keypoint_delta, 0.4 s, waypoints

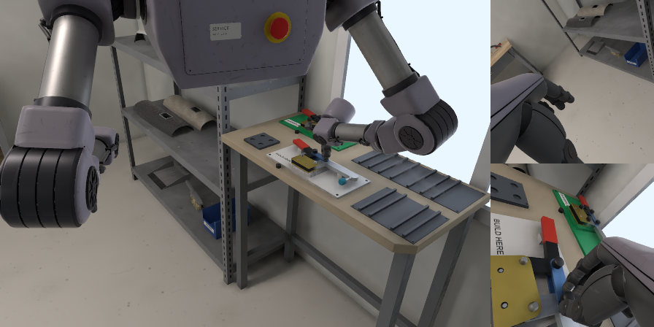R 264 581 1090, 2 100 5, 16 -5 99, 9, tips 15 33 124, 21 58 126, 5 58 125, -12 43 56, -28 40 51. L -372 512 760, 0 100 0, 36 0 -93, 96, tips 15 12 123, 26 -105 124, 5 -106 125, -16 -106 122, -40 -102 103. Base. Camera 628, 0 49 87, 100 0 0

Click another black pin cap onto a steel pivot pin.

R500500500501500509498501491t502515495i500491497m500494497r500500500l500500500 L500500500 B500500500
